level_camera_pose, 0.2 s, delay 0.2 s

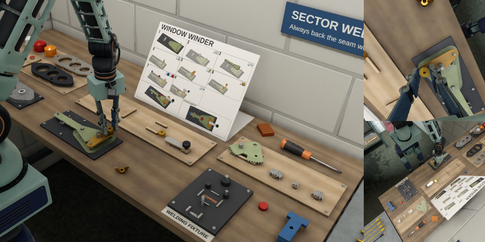R -200 737 1006, 0 100 0, -81 0 -59, 25. Base. Camera 798, 2 58 82, 100 -4 0
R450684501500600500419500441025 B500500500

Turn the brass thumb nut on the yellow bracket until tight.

R450684502500600501406500533020
